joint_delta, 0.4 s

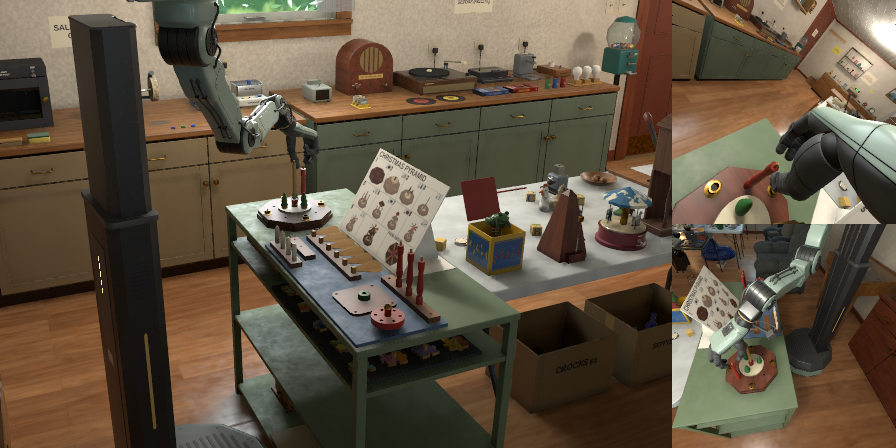R joints -46 37 61 -23 -62 35, 644 492 982, 8 1 -100, 96 26 8, 30, tips 19 32 149, 31 81 150, 8 81 150, -13 48 79. Torso joints 786. Base. Camera -529 -1707 1772, 47 79 -38, 86 -51 1

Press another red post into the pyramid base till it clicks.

R548430681548410408501t500500500i500500500m500500500r500500500 B500500500
